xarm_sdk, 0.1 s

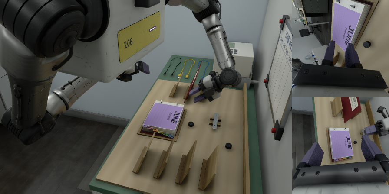R -92 275 285, 20 81 -55, 88 10 47, 94. L 125 407 158, -78 -17 -61, 60 7 -79, 28. Base. Camera 364 -507 721, -40 75 -52, 89 46 -2
right.set_servo_cartesian([-91.8, 275.0, 285.0, 139.4, -43.7, 127.1])
right.set_gripper_position(850)
left.set_servo_cartesian([125.1, 407.2, 158.4, -127.3, 3.1, 100.2])
left.set_gripper_position(250)
base.move(0.0, 0.0, 0.0)

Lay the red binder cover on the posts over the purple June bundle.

right.set_servo_cartesian([-91.9, 275.0, 285.1, 139.4, -43.6, 127.0])
left.set_servo_cartesian([119.7, 456.9, 178.1, -136.5, 1.9, 98.9])
base.move(0.1, -0.2, 0.0)
